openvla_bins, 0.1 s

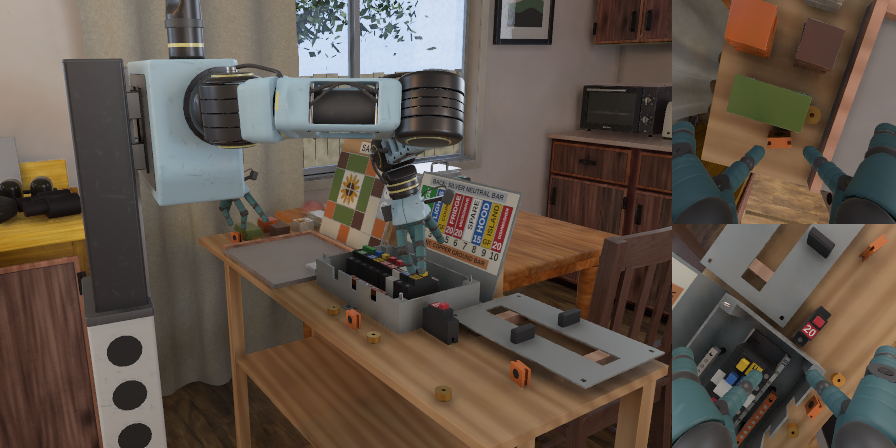R 171 71 1140, 29 94 16, -34 26 -90, 112, tips 19 -92 115, 19 92 115, -19 33 131, -19 -33 131. L -275 -10 1715, 16 90 40, 72 17 -67, 112, tips 19 92 115, 19 -91 116, -19 -30 131, -19 30 131. Base. Camera 497, -2 -96 -26

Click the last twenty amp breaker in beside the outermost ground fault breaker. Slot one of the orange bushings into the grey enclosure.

128 131 124 132 166 141 255 128 128 128 128 128 128 128 128 128 128 128 128 128 128 128 128 128 128 255 128 128 128 128 128 128 128 128 128 128 128 128 128 128 128
